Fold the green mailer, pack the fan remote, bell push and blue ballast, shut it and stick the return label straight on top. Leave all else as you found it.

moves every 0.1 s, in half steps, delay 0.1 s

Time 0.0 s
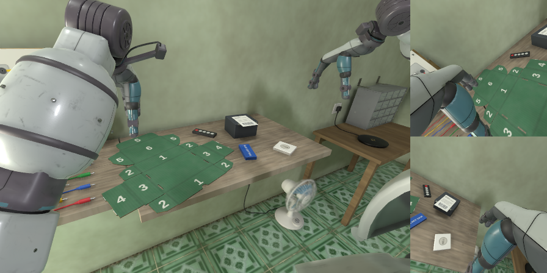C527 R610541427500600500471500596119t521486652i530630654m506630655e725531390 L452554377500600501530501405119t521514652i530370654m506370654e442577270

hold
B498501501
B493505502
B486511504
B479516506
B472521509
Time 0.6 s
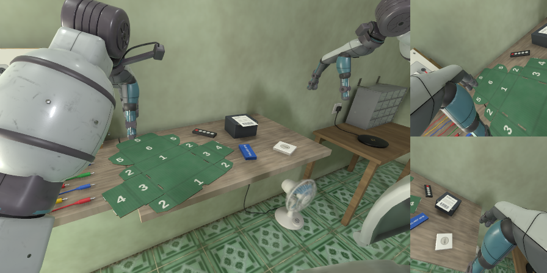C527 R609542425499600500470500596119t521486652i530630654m506630655e723531388 L451554374500600500531500405119t521513652i530370654m506370654e440577266

B466526511
B461530513
B457532514
B453535515
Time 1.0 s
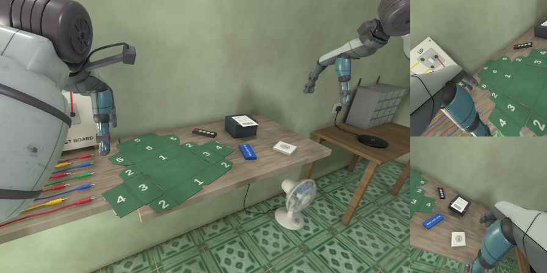C527 R598541408499600500468500595119t521486652i530630654m506630655e713531375 L441554353500600500534500406119t521513652i530370654m506370654e434577245

B450537515
B449538515
B449538516
B450537516
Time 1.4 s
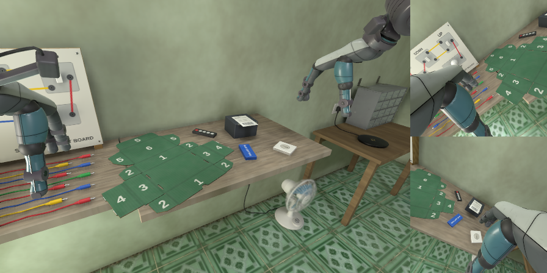C527 R583541383500600500463500593119t521486652i530630654m506630655e700531356 L429554322500600501538501407119t521514652i530370654m506370654e427577214

B452536515
B454534514
B458531513
B463527512
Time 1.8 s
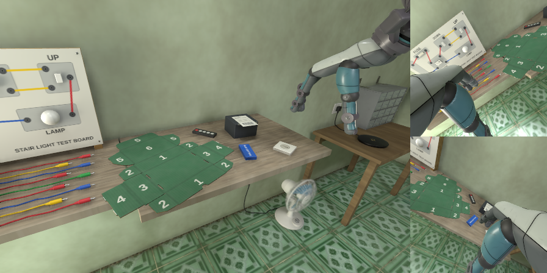C527 R569541358500600500459500591119t521486652i530630654m506630655e687531336 L418554290500600501542501409119t521514652i530370654m506370654e421577182

B469523510
B475519508
B482514506
B489509504
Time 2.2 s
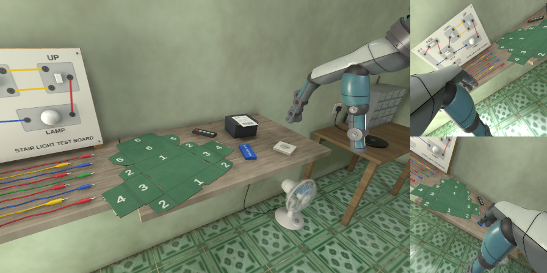C527 R560541340500600500457500590119t521486652i530630654m506630655e679531322 L411554267500600501544501410119t521514652i530370654m506370654e417577160

hold
hold
hold
hold
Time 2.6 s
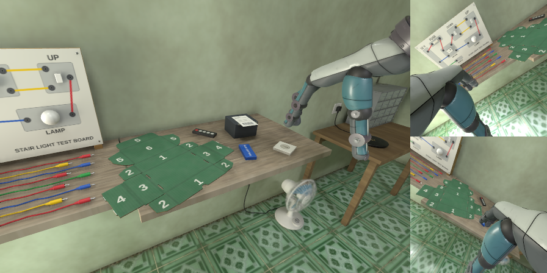C527 R558541337500600500456500590119t521486652i530630654m506630655e677531319 L410554263500600501545501411119t521514652i530370654m506370654e417577155

hold
hold
Rt500498500i500503499m500501500
Rt500490496i500512494m500507496
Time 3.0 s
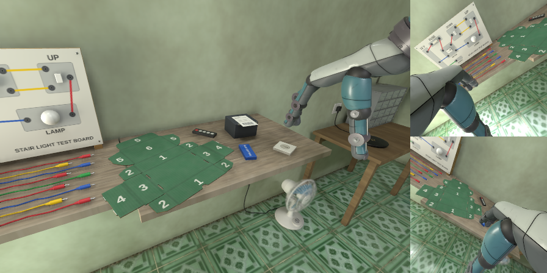C527 R558541337500600500456500590119t521486652i530630654m506630655e677531319 L410554263500600501545501411119t521514652i530370654m506370654e417577156

Rt499481490i500520488m500512492
Rt500475484i500524482m500523484
Rt501479483i500519483m500522483
Rt503487488i500511489m500514488
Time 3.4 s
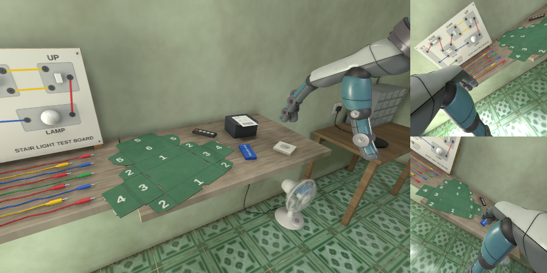C527 R558541337500600500456500590119t521468643i530648644m506643646e677531319 L410554263500600501545501411119t521514652i530370654m506370654e417577156

Rt501495494i500506494m500508492
Rt499498497i500502497
Ri500501498
L506500510500502502500t500497501i500503501m500504500e496488500
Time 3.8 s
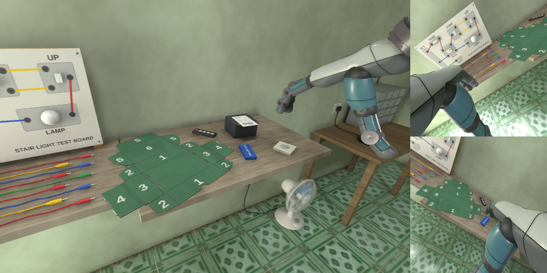C527 R558541337500600500456500590119t522456631i530659631m506659632e677531319 L410554263500600501545501411119t521514652i530370654m506370654e417577156

L515498526500506502500t500493501i500507501m500507500e492476504
L528494551502514504500t500490501i500510501m500510500e493480532
L542492577502520508500t500489500i500510500m500511500
L549492594502524510500t500490500i500510500m500511500
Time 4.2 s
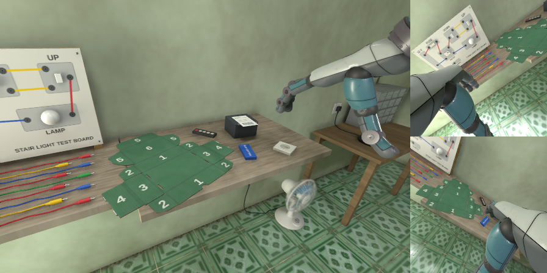C527 R558541337500600500456500590119t522455630i530660631m506660632e677531319 L413553268498600501541501409109t522506653i530378655m506377654e415573158

L553492602504524510500t500490500i500510500m500511500
L555490600504524508500t500494500i500502500m500502500
L555490598504526510500t500483500i500509500m500505500
L555490598504526510500t500498500i500501500m500502500
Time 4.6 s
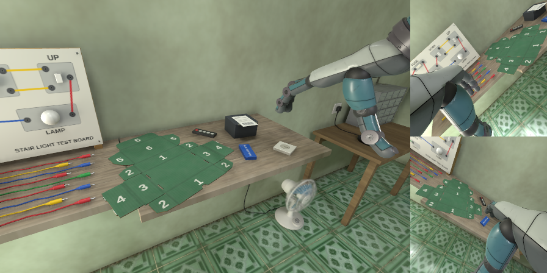C527 R558541337500600500456500590119t522455630i530660631m506660632e677531319 L423552288492600503524505403085t522495653i530389655m506389654e417575179

L555492598504526510500t500496500i500502500
L555492598504524510500t500506500
L553492598504524510500
L555492596504526510500
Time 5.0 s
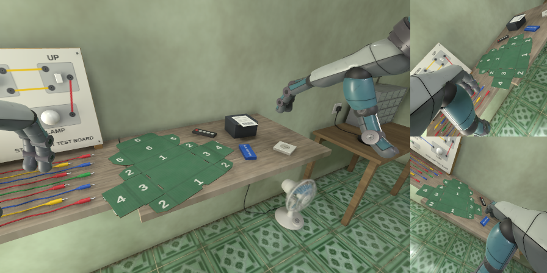C527 R558541337500600500456500590119t522455630i530660631m506660632e677531319 L434550309486599506506507400077t522489653i530392655m506391654e421574199

L555492596504526510500
L555490596504524510500
L555490598504524510500
L555492598504526510500
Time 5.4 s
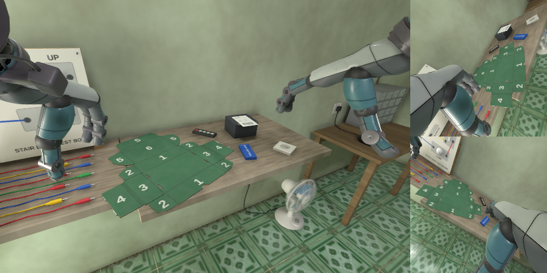C527 R558541337500600500456500590119t522455630i530660631m506660632e677531319 L445548329480597511488508401081t521492653i530392655m506391654e428571217

L555494596504526510500
L555492596504526510500
L555492596504526510500
L555492596504526510500
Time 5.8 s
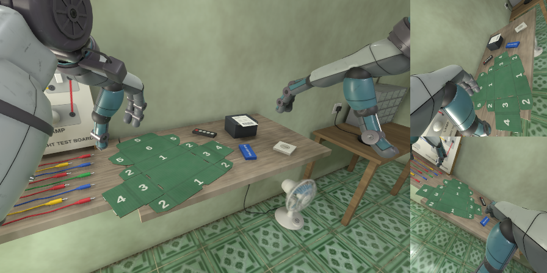C527 R558541337500600500456500590119t522455630i530660631m506660632e677531319 L456546350476596516469508405081t521492653i530392655m506391654e437567234

L555492596504524510500
L555492596504524508500
L555492596506526510500
L553492594506526510500
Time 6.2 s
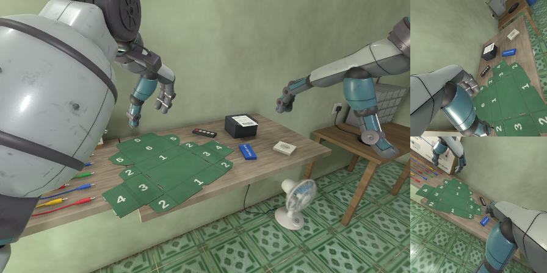C527 R558541337500600500456500590119t522455630i530660631m506660632e677531319 L468545370473594521452506412081t521492653i530392655m506391654e448560249

L551494592504524510500
L544494579504520508500
L534496559504516506500
L517498533504510502500
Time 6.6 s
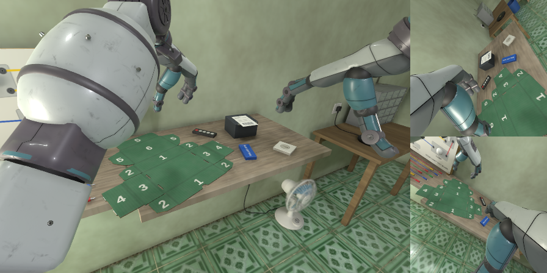C527 R558541337500600500456500590119t522455630i530660631m506660632e677531319 L479543389470591528438504422081t521492653i530392655m506391654e461551262

L506498512502504500500
hold
L498500500
hold
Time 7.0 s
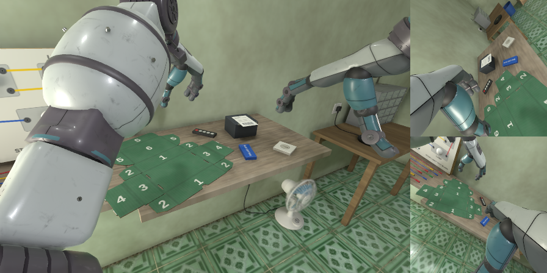C527 R558541337500600500456500590119t522455630i530660631m506660632e677531319 L481543393471591530434504425081t521492653i530392655m506391654e465549264

hold
hold
L500500500
L500500502
hold
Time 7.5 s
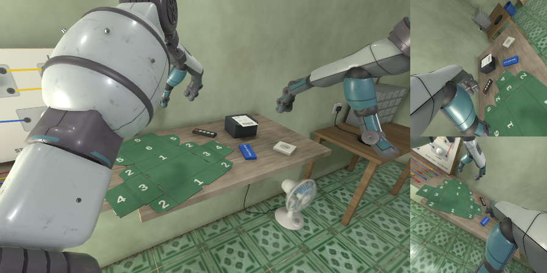C527 R558541337500600500456500590119t522455630i530660631m506660632e677531319 L481543393471591530434504425081t521492653i530392655m506391654e465549264

hold
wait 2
R500502498498500500500
R498506496496500502500
R498510492494502502500
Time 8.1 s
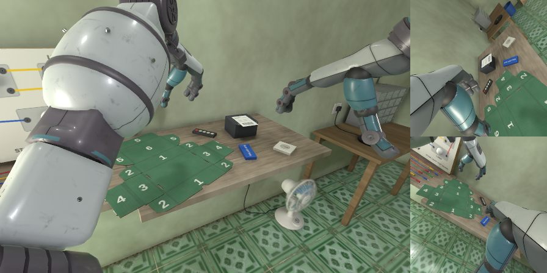C527 R558541337500600499456501590119t522455630i530660631m506660632e677531319 L481543393471591530434504425081t521492653i530392655m506391654e465549264

R496514488490502504500
R494518484486502504500e506502498
R495520482484504506500e508500496 Le494496496
R495522478480504505500e508500496
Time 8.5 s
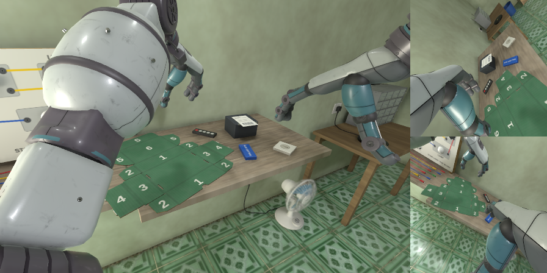C527 R557545334497600491457507590119t522455630i530660631m506660632e677532319 L481543393471591530434504425081t521492653i530392655m506391654e465549264

R495524474478506507500e506506496
R495528470474506507500e508510496
R495528466472508507500e512506494
R493528464468510507500e512504494
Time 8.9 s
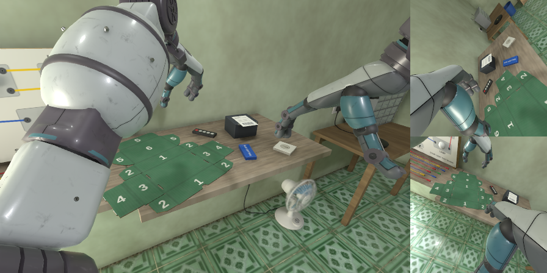C527 R556550327491596475460520590119t522455630i530660631m506660632e679533318 L481543393471591530434504425081t521492653i530392655m506391654e464549264

R491526458464512509500e510508494
R491528454462512509500e510512494
R493524454458514507500e516506492
R493522452456518507500e514508492
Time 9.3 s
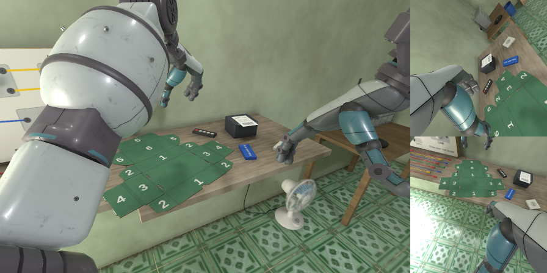C527 R554555317483587453466540585119t521455630i530660631m506660632e681535317 L481543393471591530434504425081t521492653i530392655m506391654e464548264

R494516450452520507500e514512492
R494512446450520504500e514512492
R492504448446522504500e516506490
R490496450444524504500e520506489
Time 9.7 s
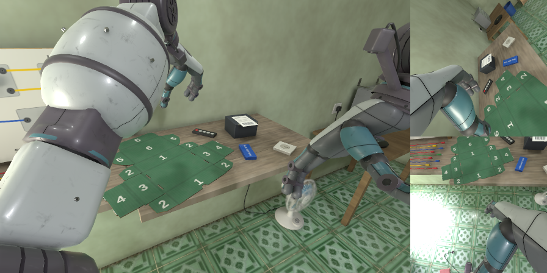C527 R552557306472565429475566571119t521455630i530660631m506660632e684537316 L481543393471591530434504425081t521492653i530392655m506391654e464549264

R489490454442526502500e516510490
R487480458440528502500e514510490
R485472462438528502500e520508489
R483458469436528502500e520506489
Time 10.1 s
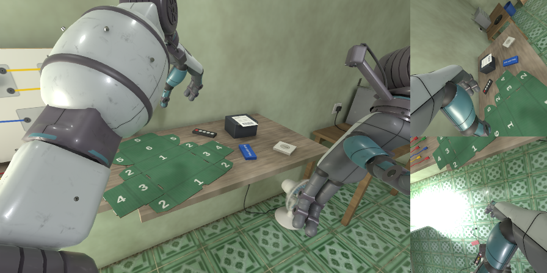C527 R548553295456531416485590541119t521455630i530660631m506660632e688538314 L481543393471591530434504425081t521492653i530392655m506391654e464548264

R481446479436528504500e518502489
R478438489436528504500e512498490
R478430501434528504500e514502490
R478424513432528504500e514500490
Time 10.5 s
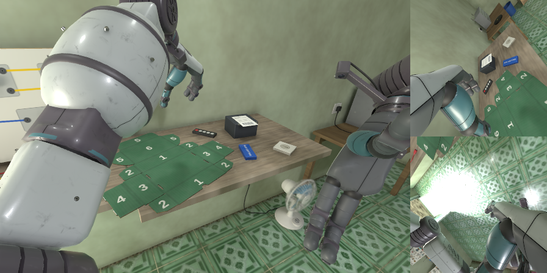C527 R543540292439492421487599500119t521455630i530660631m506660632e691538311 L481543393471591530434504425081t521492653i530392655m506391654e464548264

R477420525432530504500e518500489
R479418537432530504500e518498489
R482422549430530502500e518500489
R486426564428530500500e516496488
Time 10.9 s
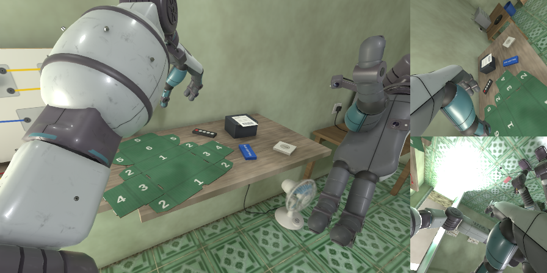C527 R538522298426458448480588457119t521455630i530660631m506660632e694538310 L481543393471591530434504425081t521492653i530392655m506391654e464548264

R490430576426530500500e516500488
R493440586424530500500e516502488
R497452592422528498500e516502488
R503462600420526498500e514496488
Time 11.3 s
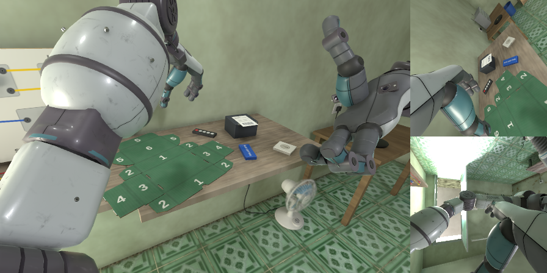C527 R536508316418443492469555423119t521455630i530660631m506660632e697538307 L481543393471591530434504425081t521492653i530392655m506391654e464549264

R507476604420526496500e518498487
R511490606420526496500e518500487
R517500605418524496500e516498486
R521514603418522496500e516500486 L500500500
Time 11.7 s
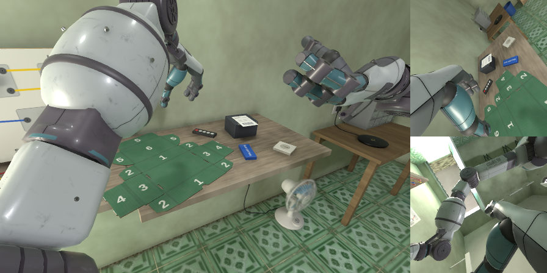C527 R538504339419454537455507411119t521455630i530660631m506660632e700537305 L481543393471591530434504425081t521492653i530392655m506391654e464549264

R523524597418520496500e516496486
R525536591418518496500e514502488
R528546583418516496500e516500486
R530556575418514496500e516500486
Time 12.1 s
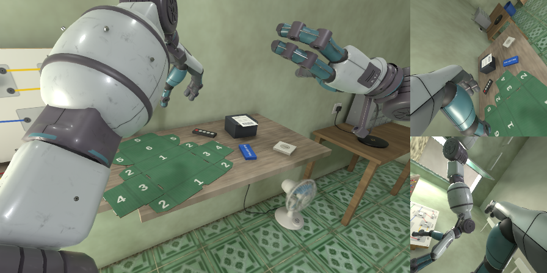C527 R543511360425488565444460428119t521455630i530660631m506660632e703536303 L481543393471591530434504425081t521492653i530392655m506391654e464548264

R532558563420514498500e512498488
R532564551420512498500e516502486
R531566541420510498500e516502486
R531564531422510500500e512502490
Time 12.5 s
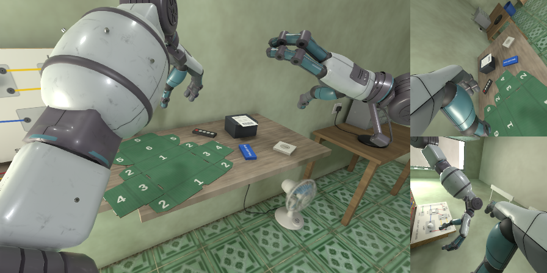C527 R549526372430528566439429466119t521455630i530660631m506660632e705536300 L481543393471591530434504425081t521492653i530392655m506391654e464549264

R529566519424508500500e512500488 Le498498498
R530562509426506500500e512502490
R528560501428504500500e510500490
R526552493430504502500
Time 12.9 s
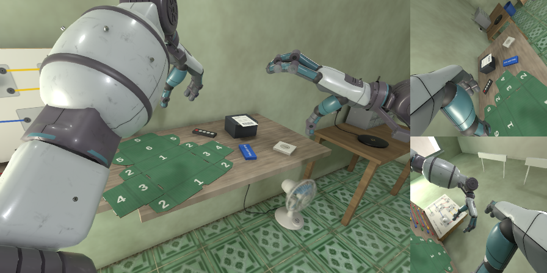C527 R555541375433559544439422511119t521455630i530660631m506660632e708536298 L481543393471591530434504425081t521492653i530392655m506391654e464548264

R522546485434502502500
R521542479436502502500
R519536475436500504500e510500490
R519528473438500504500e512494488
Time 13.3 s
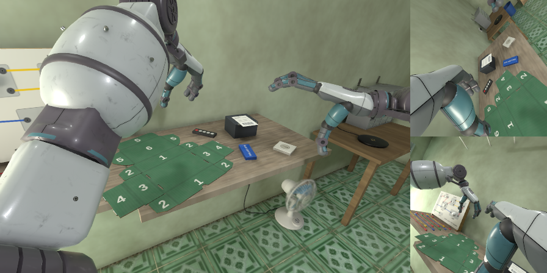C527 R559551370431572513441435547119t521455630i530660631m506660632e710537296 L481543393471591530434504425081t521492653i530392655m506391654e464548264

R517522470442500504500e510492490
R515518468446498504500e506500492
R513510468450498504500e508500492
R513506470452496505500e508498492
